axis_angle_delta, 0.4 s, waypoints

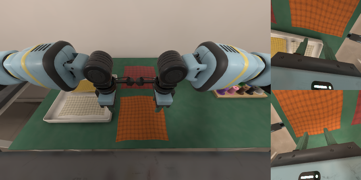R 402 -97 113, 1 1 -100, 100 1 1, 50. L 402 99 111, 0 0 -100, -100 -1 0, 50. Base. Head 0 52. Camera 198 -1 480, 62 0 -79, 0 -100 0

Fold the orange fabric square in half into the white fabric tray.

right position: 0.0 0.1 0.0; rotation: -0.99 -0.11 0.01 0.1
left position: 0.0 0.1 0.0; rotation: -0.28 0.94 -0.20 0.1
base: -0.2 -2.8 0.0
